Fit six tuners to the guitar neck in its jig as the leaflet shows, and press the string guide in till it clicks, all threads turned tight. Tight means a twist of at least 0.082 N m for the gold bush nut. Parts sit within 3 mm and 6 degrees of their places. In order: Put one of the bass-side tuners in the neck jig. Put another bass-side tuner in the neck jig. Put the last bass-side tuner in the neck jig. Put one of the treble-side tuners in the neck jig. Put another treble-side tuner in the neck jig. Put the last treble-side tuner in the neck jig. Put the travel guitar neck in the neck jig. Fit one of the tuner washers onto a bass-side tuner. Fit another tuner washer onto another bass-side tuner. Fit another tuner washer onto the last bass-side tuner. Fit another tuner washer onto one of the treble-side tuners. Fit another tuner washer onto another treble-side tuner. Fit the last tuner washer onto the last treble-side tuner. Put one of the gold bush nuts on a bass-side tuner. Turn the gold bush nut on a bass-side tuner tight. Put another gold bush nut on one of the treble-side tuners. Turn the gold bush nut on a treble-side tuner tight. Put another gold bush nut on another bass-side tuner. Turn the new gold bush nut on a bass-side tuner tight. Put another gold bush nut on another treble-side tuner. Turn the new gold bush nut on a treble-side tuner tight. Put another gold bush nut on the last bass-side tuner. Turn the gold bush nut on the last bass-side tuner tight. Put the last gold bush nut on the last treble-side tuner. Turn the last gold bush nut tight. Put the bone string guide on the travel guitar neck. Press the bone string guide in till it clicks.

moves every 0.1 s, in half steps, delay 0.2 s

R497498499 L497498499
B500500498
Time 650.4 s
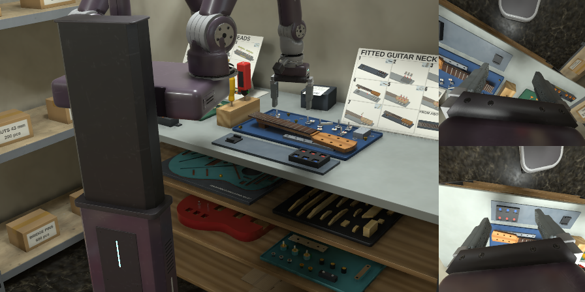C523 R550641643500600500407500536094e533516632 L484634698499600499407500537094e450522672

B500502494
B501504489
B501505482
B501507476
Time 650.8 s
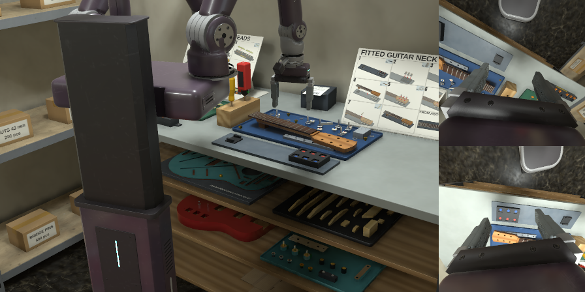C523 R550641642500600500408500538094e533516630 L485634698499600499408500539094e450522672

B501509470
B502511465
B503512460
B503513454
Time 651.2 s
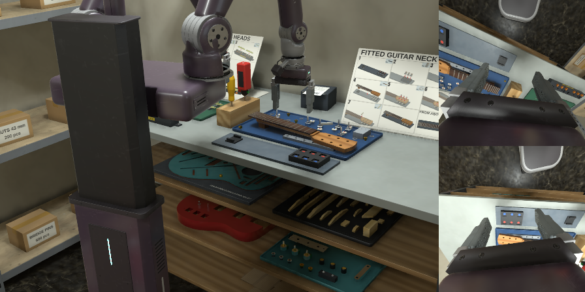C523 R549641634500600500411500546094e532516624 L490634696499600499411500546094e453522673

B503515449
B503517444
B504518439
B504519436
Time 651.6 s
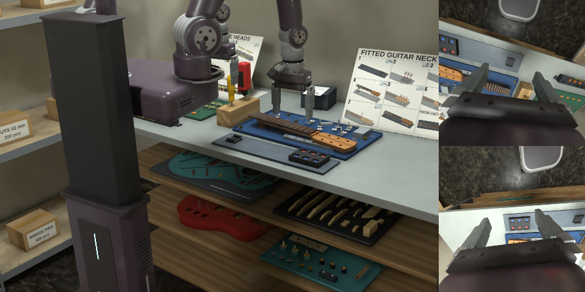C523 R547641622500600500419500559094e528516614 L498634692499600499419500559094e458522675

B504520432
B505521428
B505522425
B505523422
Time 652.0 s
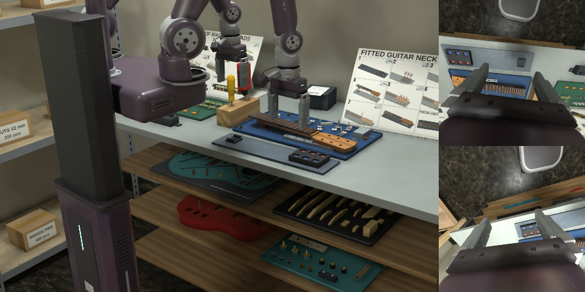C523 R541641605500600500433500574094e521516602 L507634684499600500433500574094e465522675

B505523421
B506524418
B506525416
B506525415
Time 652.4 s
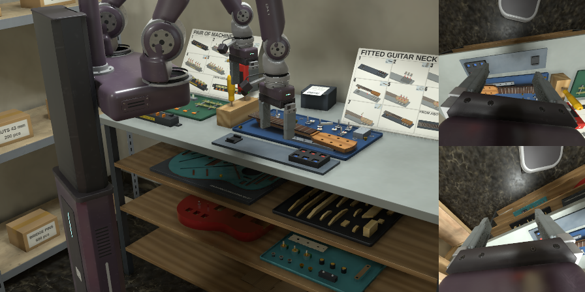C523 R530641588500600500452500588094e510516589 L516634672499600500453500588094e473522674

B506525415
B506525414
B505525414
B505525415
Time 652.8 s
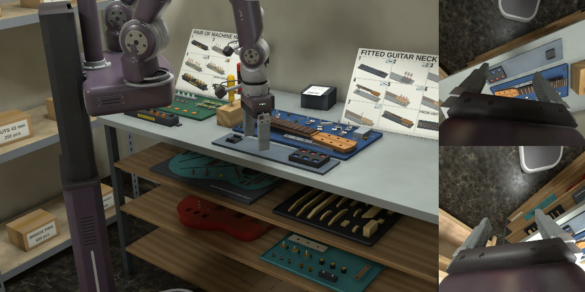C523 R515641573500600500477500597094e496516579 L522634658499600500477500597094e481522671

B506524417
B506524417
B505524419
B505523421
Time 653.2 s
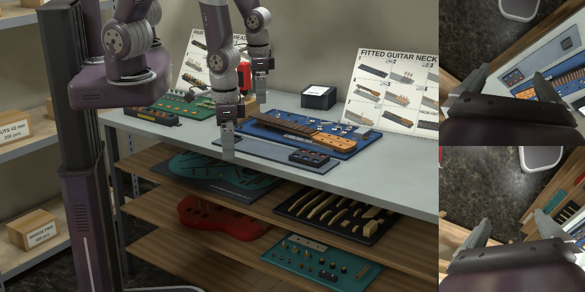C523 R495641562500600500502500600094e479516573 L524634643499600500502500600094e488522666

B505522424
B505522427
B505521430
B504519434
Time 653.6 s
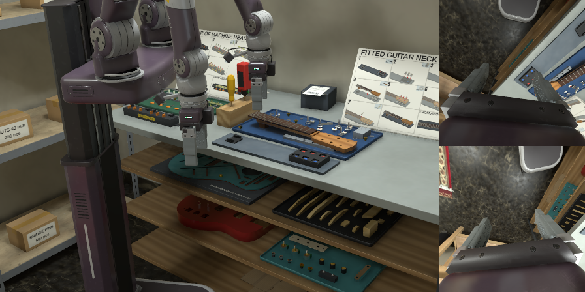C523 R476641557500600500525500597094e462516572 L523634629499600501525499597094e492522660

B504518438
B504517443
B503516447
B502514452
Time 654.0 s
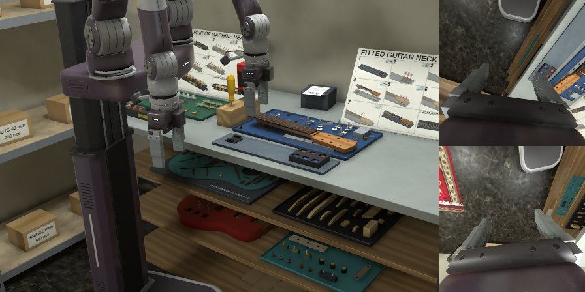C523 R460641556500600500543500590094e449516573 L519634618499600501543500590094e495522654

B502513457
B502511462
B502510467
B502508474
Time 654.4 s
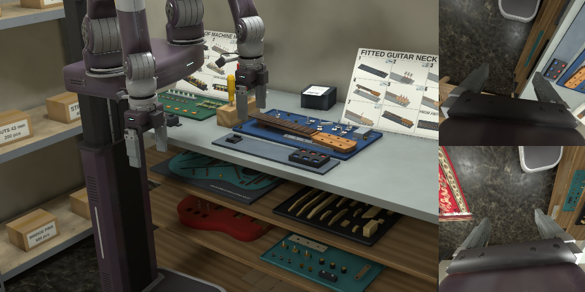C523 R449641558500600500554500584094e440516576 L516634611499600501555500584094e497522650

B501506480
B501504485
B501503491
hold
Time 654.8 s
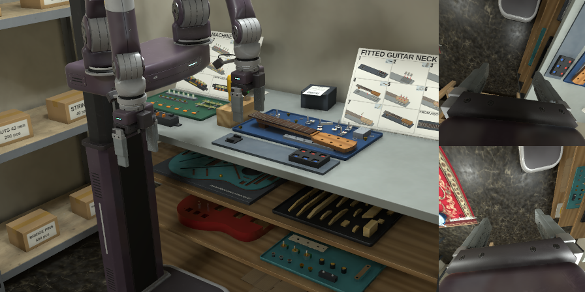C523 R443641559500600500560500580094e436516578 L514634608499600501560500580094e497522648

R499498503
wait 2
R499500503 L499500503
R499506503e500510500 L499508503e500510500
R499520503e500522500 L499520503e500522500
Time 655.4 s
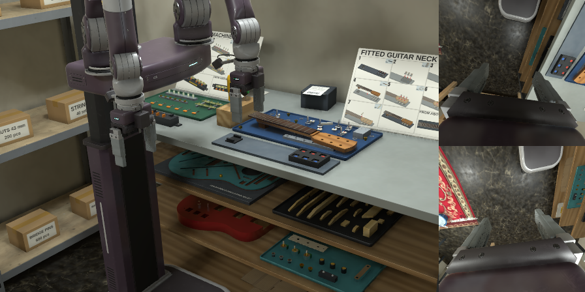C523 R443641559500600500560500580094e436516578 L514634607500600501561500580094e497522648

R499532503e500534500 L500532504e500534500
R499542503e502544496 L500544504e501544497
R501550502e503550493 L499550503e501550495
R501548502e502548496 L499548503e502548496
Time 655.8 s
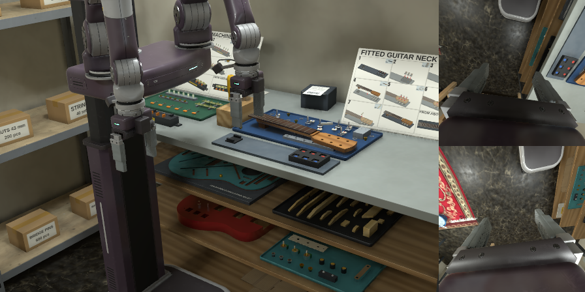C523 R443647559500600500560500580094e436523577 L514640608500600501561500580094e498529647

R499542503e500544500 L499542503e500544500
R499540503e500542500 L499540503e500544500
R500540504e500542500 L499540503e500544500
R500540504e500542500 L499540503e500544500
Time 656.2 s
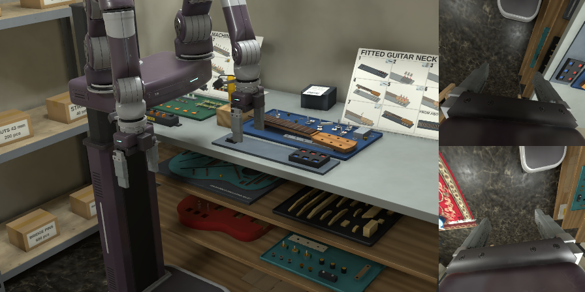C523 R443657559500600500560500580094e436533577 L514650607499600501561500580094e498539647

R499540503e500544500 L501542502e500544500
R499542503e500544500 L499542503e502544499
R499542503e500544500 L499542503e502542499
R499538503e500540500 L499538503e500540500
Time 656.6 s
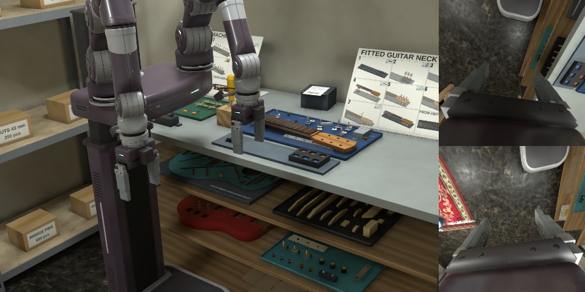C523 R443667559500600500560500580094e436543577 L514660607499600501561500580094e498548647

R499536503e498538501 L499536503e500540500
R501528502e497534507 L499528503e498536504
R500516500e498522508 L499518503e499526505
R499504503
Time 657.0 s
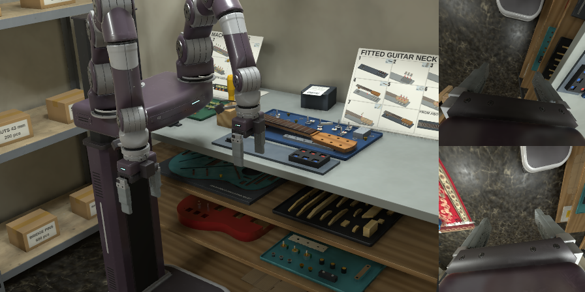C523 R443676559500600500560500580094e436551577 L513668607499600501561500580094e498557647

hold
hold
hold
hold
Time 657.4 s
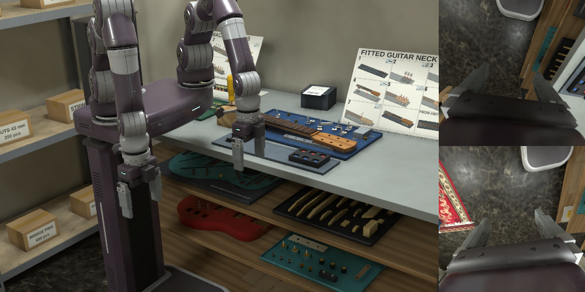C523 R443677559500600500560500580094e436552578 L513670607500600501561500580094e497558648

L518500526500492500460
L540498551500482500460
L559498572500474500460
L570500586500468500473
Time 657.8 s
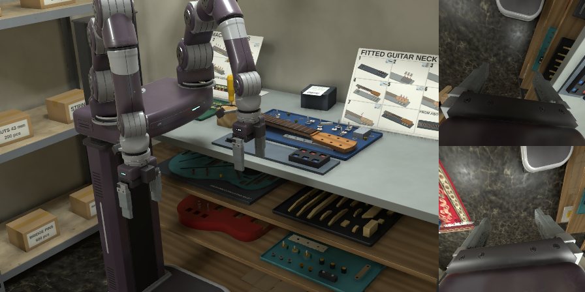C523 R443677559500600500560500580094e436552578 L516670611499600501557499582068e500557650

L575500595499464498500
L577498598501464497500
L577498598502464499500
L580500599502462499500
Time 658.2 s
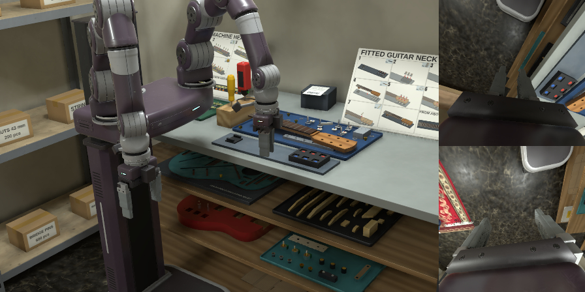C523 R443677559500600500560500580094e436552578 L531670629499600500536501593027e509554661

L579500597502464499500
L579498597501464497500
L580498599501464497500
L579498597503464498500
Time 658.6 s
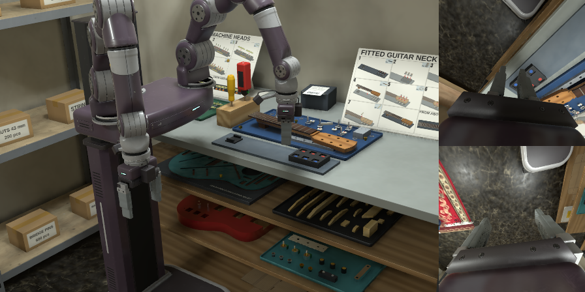C523 R443677559500600500560500580094e436552578 L548670649499600500510501600027e519554673

L579498597503464498500
L579500597502464499500
L577500598502462499500
L578498600502462496500
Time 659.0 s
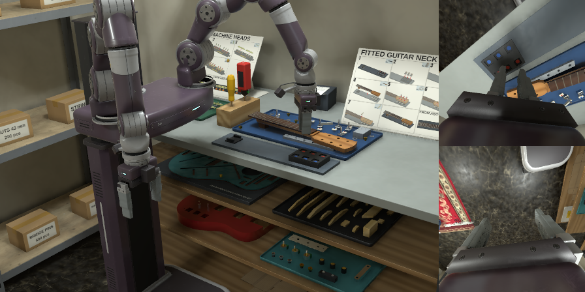C523 R443677559500600500560500580094e436552578 L565670669499600500483500598027e529557685

L577500598502464496500
L578504596502464499500
L574518593502466499500
L569530585501468497500
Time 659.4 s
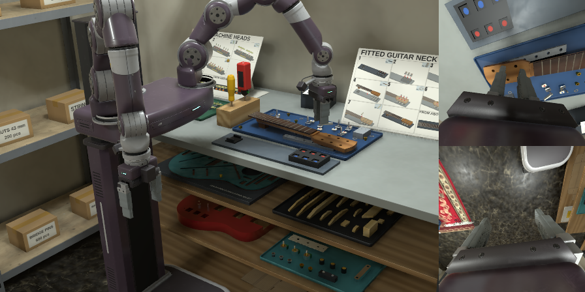C523 R443677559500600500560500580094e436552578 L582670689499600499456500590027e537563697

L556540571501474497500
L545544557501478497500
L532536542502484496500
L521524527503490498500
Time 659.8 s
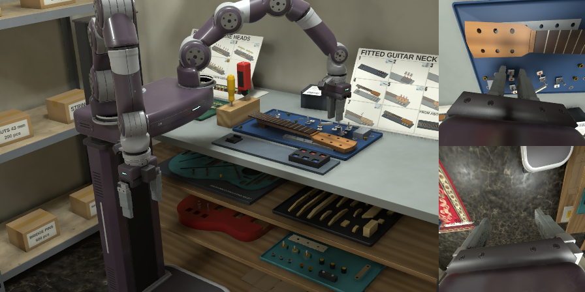C523 R443677559500600500560500580094e436552578 L596678706499600499438500579027e545575705

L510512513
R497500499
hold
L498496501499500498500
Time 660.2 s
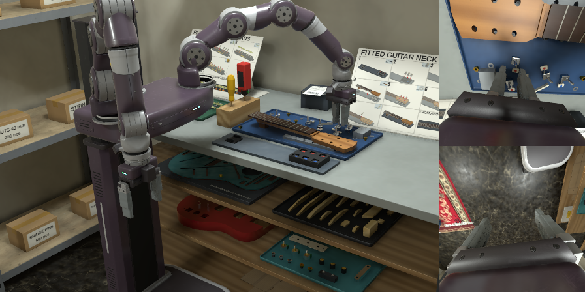C523 R443677559500600500560500580094e436552578 L600683711499600500433499575027e547580707

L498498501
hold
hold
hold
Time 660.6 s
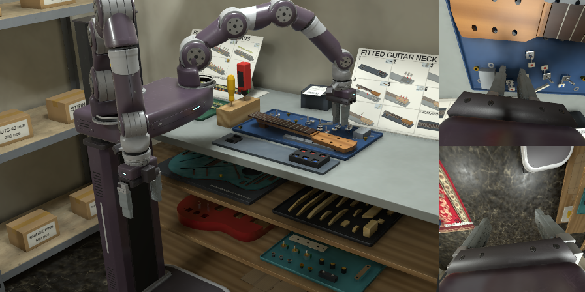C523 R443677559500600500560500580094e436552578 L600683711500600500433500574027e547580707

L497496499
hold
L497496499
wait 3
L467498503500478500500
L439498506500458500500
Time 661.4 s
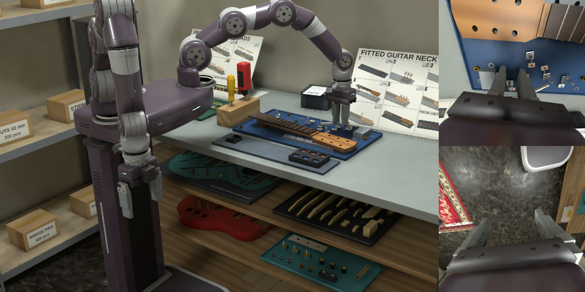C523 R443677559500600500560500580094e436552578 L600682710500600500433500575027e547579707

L436496506500458500500
L449498505500466500500
L472498503500480500500
hold
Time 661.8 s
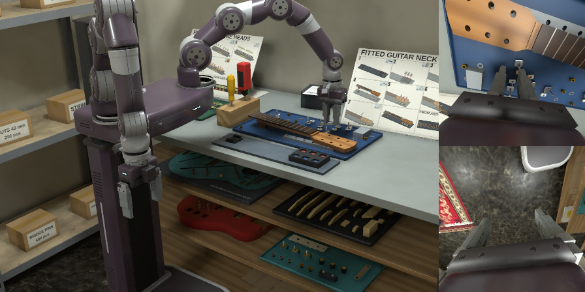C523 R443677559500600500560500580094e436552578 L589682711500600500417500555027e543572708

hold
hold
L498518501
L498538501500502500500
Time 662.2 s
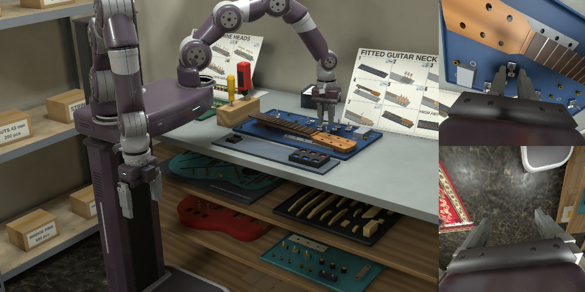C523 R443677559500600500560500580094e436552578 L587682712500600500413500550027e542571708

L498538501
L500528500
L498522501500500500500
L498520501
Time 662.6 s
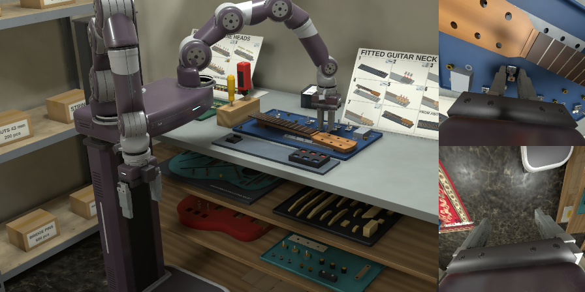C523 R443677559500600500560500580094e436552578 L587689712500600500414500551027e545577708

L498512501
hold
hold
L497498499500500500487
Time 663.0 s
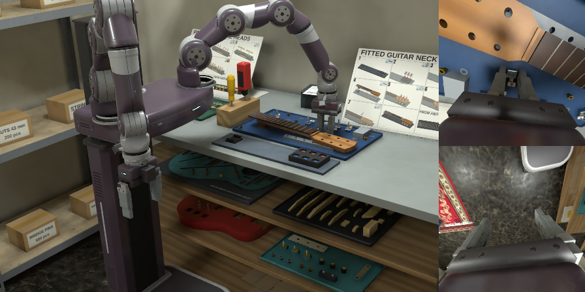C523 R443677559500600500560500580094e436552578 L587693712500600500414500551027e546580708

hold
hold
hold
L498498501500500500493
L498498501500500500504
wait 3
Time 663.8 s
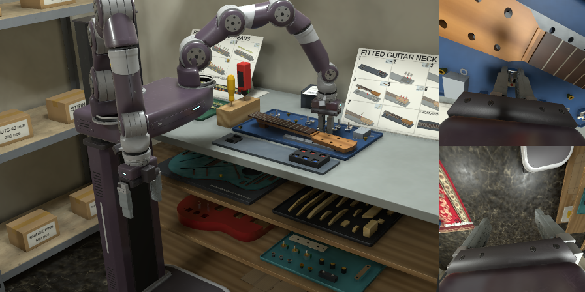C523 R443677559500600500560500580094e436552578 L587693712499600500414499551020e546580708

hold
L497472495
L493446488499502498500
L485428467501504497500
L474426445501504497500
L466446420500506496500
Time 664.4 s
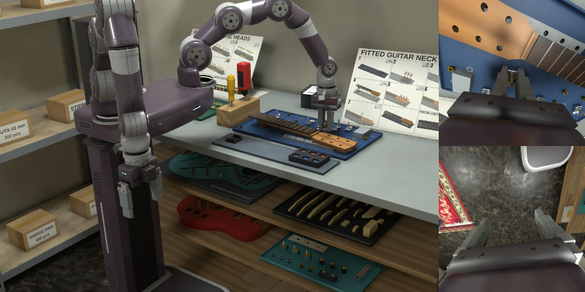C523 R443677559500600500560500580094e436552578 L586684709501600500415501552020e542572706

L459472403500510496500
L451488399500510493500
L443496401500510493500
L437498410500512493500
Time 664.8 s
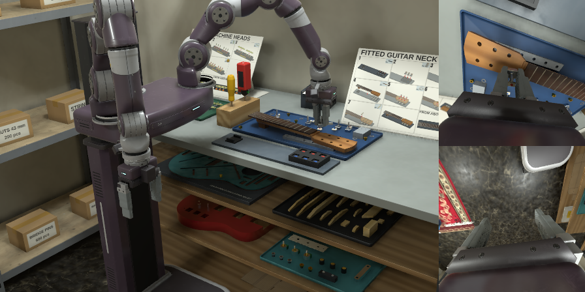C523 R443677559500600500560500580094e436552578 L578676690505600501418504557020e535562694

L434498421499510494500
L442502437500508496500
L455506452500508496500
L473516470
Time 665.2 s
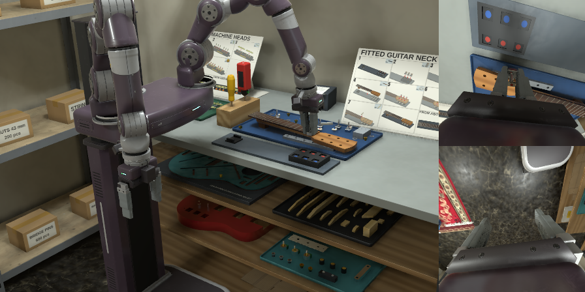C523 R443677559500600500560500580094e436552578 L565676673511599502422507563020e527558683

L486524485
L493528497
L498526501
L498516501
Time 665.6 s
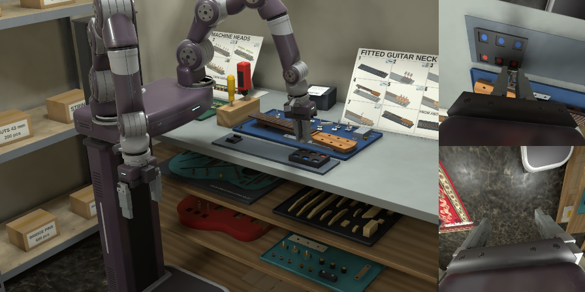C523 R443677559500600500560500580094e436552578 L561681669512599502424508564020e527561680

hold
hold
hold
hold
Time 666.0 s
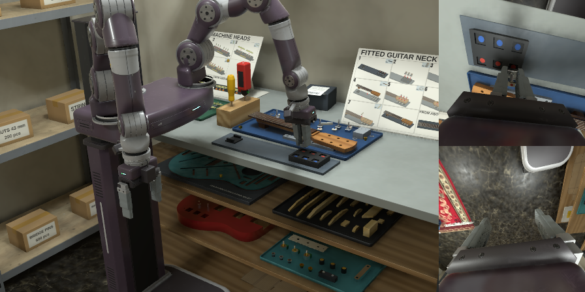C523 R443677559500600500560500580094e436552578 L561683669512599501424508564020e528562679

hold
L499498503
L500498504
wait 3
L499506498
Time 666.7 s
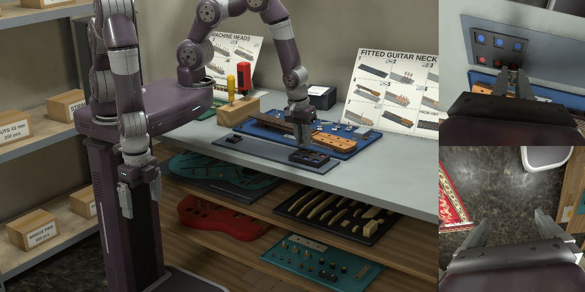C523 R443677559500600500560500580094e436552578 L561683669512599501424508564020e528562680

L498516497501502502500
L499516498
L497512499
L494506501
Re498500501 L491502501e507498496
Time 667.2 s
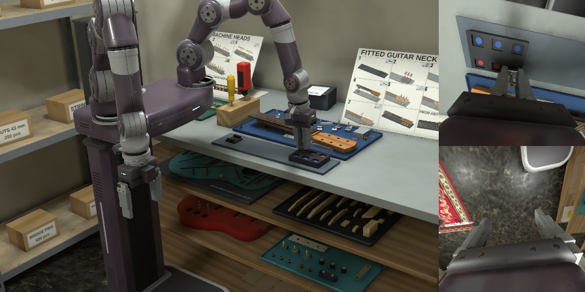C523 R443677559500600500560500580094e436552578 L561686668511599502424507565020e529565678

L492500502500500504500e511500496
Re500500500 L497502502501500509500e515502498
L499502503499500514500
L501502502499500517500
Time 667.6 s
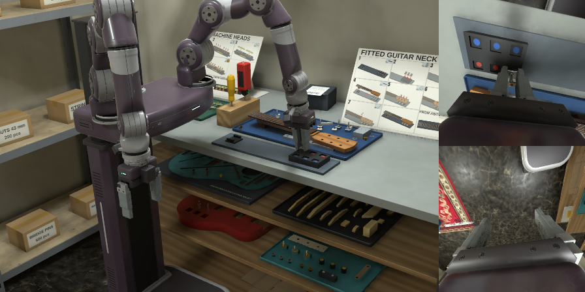C523 R443677559500600500560500580094e436552578 L560687668509600502424506565020e531565678

L501500502497500511500
hold
hold
hold
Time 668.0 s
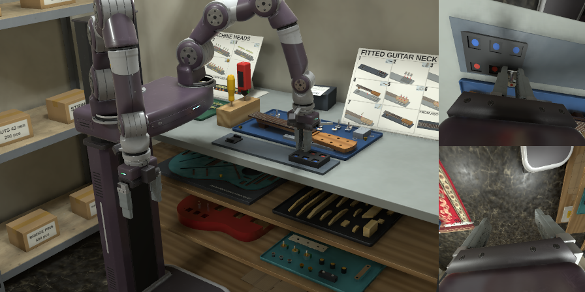C523 R443677559500600500560500580094e436552578 L561688668500600501424499565020e534566679

L500498500500500500510
L500500500500500500506
hold
L498496501
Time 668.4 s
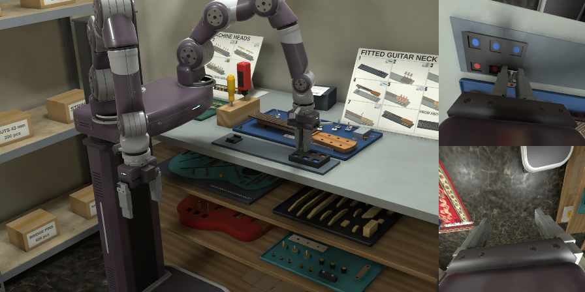C523 R443677559500600500560500580094e436552578 L561688668500600501424499565027e534566679

L498474501
L498454501
L497452502
L497462502
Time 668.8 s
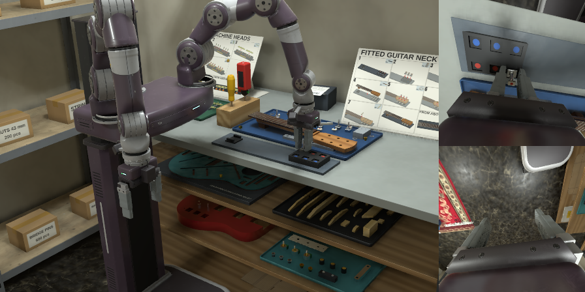C523 R443677559500600500560500580094e436552578 L561684668500600501424500565026e532562679

L499478503
hold
hold
hold
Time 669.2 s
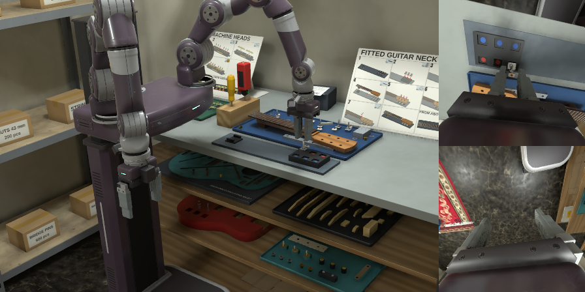C523 R443677559500600500560500580094e436552578 L561678668500600501424500565026e529559681

L518498522500498500500
L539498546500496500500
L560500569500494500500
L573500584500492500500
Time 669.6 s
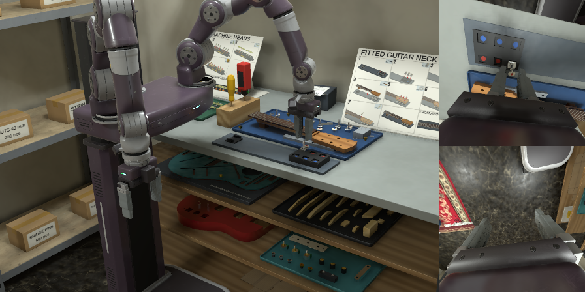C523 R443677559500600500560500580094e436552578 L564678671500600501423499564026e532560684

L582498591500492500500
L583498593502492499500
L582498595502492499500
L581498594501492497500
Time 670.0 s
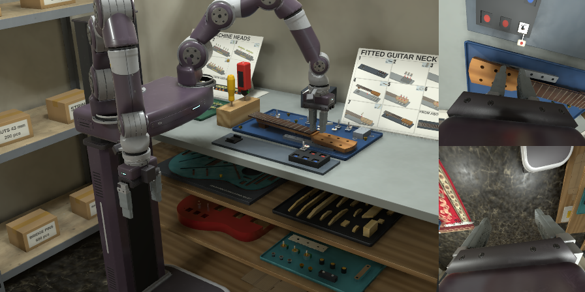C523 R443677559500600500560500580094e436552578 L580678689499600500420499560026e539566696

L581498594501492497500
L579500590502492499500
L567510577502492499500
L553518562501494497500
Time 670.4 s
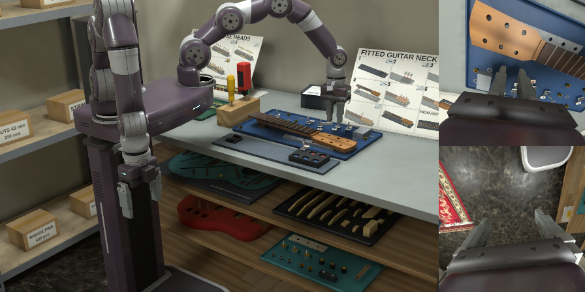C523 R443677559500600500560500580094e436552578 L598678708499600500416499555026e547576707

L537520543501496497500
L523518526
L510512513
hold
